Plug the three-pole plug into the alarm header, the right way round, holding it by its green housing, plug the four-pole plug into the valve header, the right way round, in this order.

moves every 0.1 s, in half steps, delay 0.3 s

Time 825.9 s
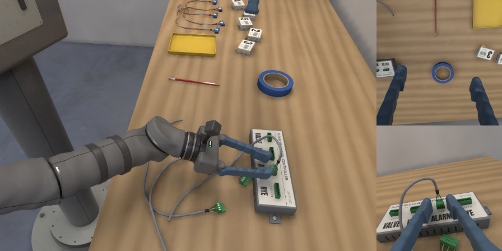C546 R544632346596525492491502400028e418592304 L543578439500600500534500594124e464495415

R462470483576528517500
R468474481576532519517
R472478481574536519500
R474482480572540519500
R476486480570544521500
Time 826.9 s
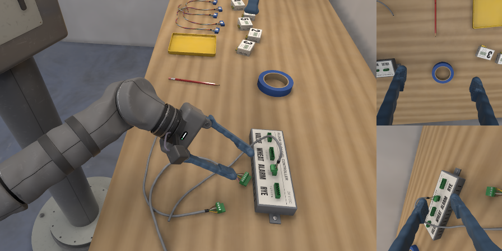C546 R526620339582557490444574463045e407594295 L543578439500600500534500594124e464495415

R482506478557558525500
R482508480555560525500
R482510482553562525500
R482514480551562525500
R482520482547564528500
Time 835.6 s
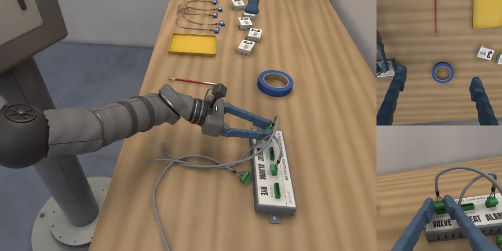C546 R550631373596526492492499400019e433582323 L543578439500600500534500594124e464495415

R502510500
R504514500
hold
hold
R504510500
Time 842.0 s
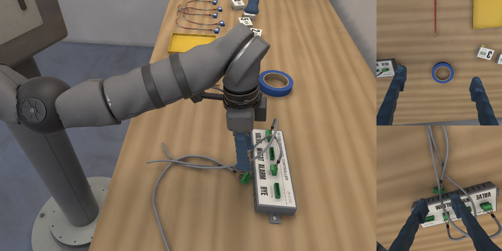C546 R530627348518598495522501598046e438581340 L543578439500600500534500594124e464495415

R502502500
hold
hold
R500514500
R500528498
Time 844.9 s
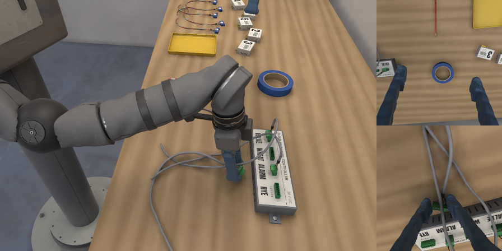C546 R526642350520598495525500597029e433594338 L543578439500600500534500594124e464495415

R490524539
R496522522
R499514508
hold
hold
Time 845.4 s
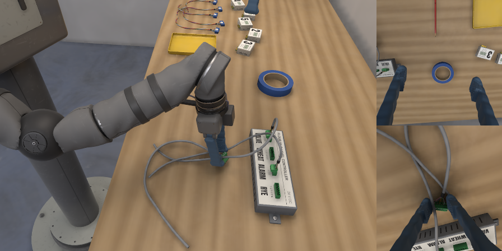C546 R518643361518598494528500596029e429601341 L543578439500600500534500594124e464495415

hold
R500502500500500500511
hold
hold
hold
R500502502
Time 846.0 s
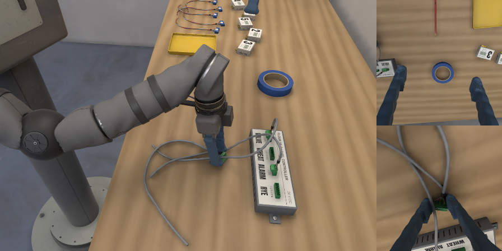C546 R518645362518598495528500596029e429602341 L543578439500600500534500594124e464495415

hold
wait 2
R498494502
R496482502
R492458503
R490436505e509480489
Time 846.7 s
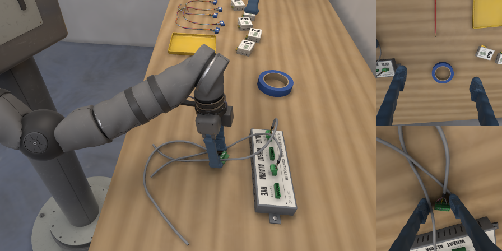C546 R518645362518598495528500596040e429602341 L543578439500600500534500594124e464495415

R486418505e513462471
R484408504e518444454
R482408504e519432446
R484414504e519424446
R488436503e514434456
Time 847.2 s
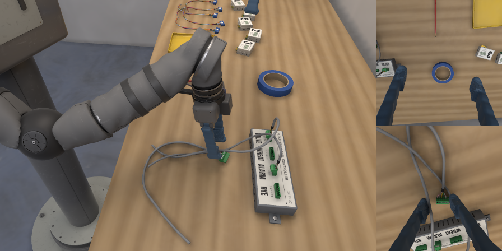C546 R516635363519598495528500596040e430599339 L543578439500600500534500594124e464495415

R492456503e509450471
Re504472484
R498490500
hold
hold
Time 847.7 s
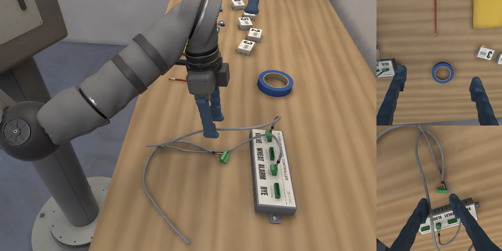C546 R513618363519598494528500596040e434585329 L543578439500600500534500594124e464495415

R500500500
R500500500500500500530
R498502498
R495504494500500500540
R493506489500500500540
R493508485500500500540
R490510481500500500540
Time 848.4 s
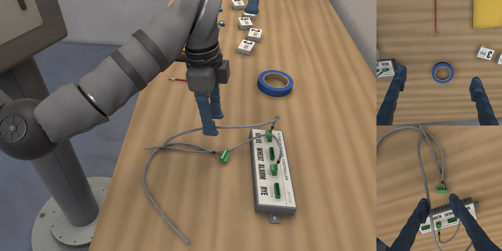C546 R513617363518598495528500596040e434584328 L543578439500600500534500594124e464495415

R490512481500500500540
R490510483
R493508487
R495504492
hold
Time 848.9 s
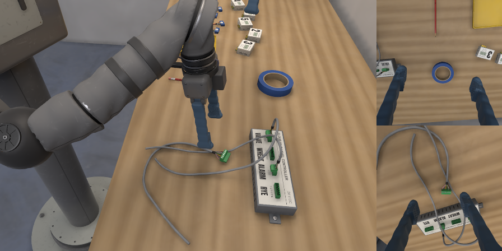C546 R511618360518598495528500596089e432586325 L543578439500600500534500594124e464495415

hold
hold
hold
hold
hold
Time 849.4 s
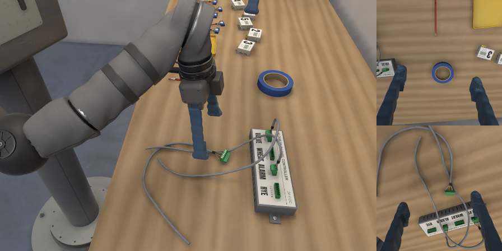C546 R510620358518598495528500596120e431587323 L543578439500600500534500594124e464495415

hold
hold
hold
hold
hold
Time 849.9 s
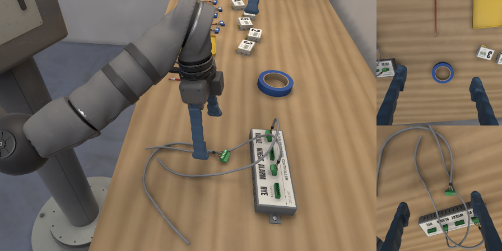C546 R510620358518598495528500596120e431587323 L543578439500600500534500594124e464495415

done
